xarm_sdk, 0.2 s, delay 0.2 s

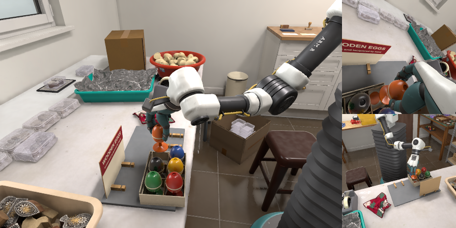R 487 -456 151, -1 0 -100, 8 -100 0, 40, tips 15 18 125, 24 72 126, 6 73 125, -10 41 57, -22 41 51. Base. Camera 759 5 546, -49 -70 -52, -81 58 -2
arm.set_servo_cartesian([486.6, -456.3, 150.8, 179.9, 0.3, 4.4])
arm.set_gripper_position(356)
arm.move_thumb(15.0, 17.7, 124.6)
arm.move_index(23.9, 72.4, 125.6)
arm.move_middle(6.2, 73.4, 125.3)
arm.move_ring(-9.6, 41.2, 57.0)
arm.move_little(-21.8, 41.5, 51.4)
base.move(0.0, 0.0, 0.0)

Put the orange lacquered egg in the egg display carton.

arm.set_servo_cartesian([495.6, -449.7, 122.3, 179.8, 0.0, 4.4])
arm.set_gripper_position(226)
arm.move_thumb(16.0, 31.6, 122.6)
arm.move_index(22.8, 65.5, 124.4)
arm.move_middle(6.0, 66.2, 123.4)
arm.move_ring(-10.6, 42.2, 56.0)
arm.move_little(-21.3, 40.8, 51.8)
base.move(0.3, 0.0, 0.0)
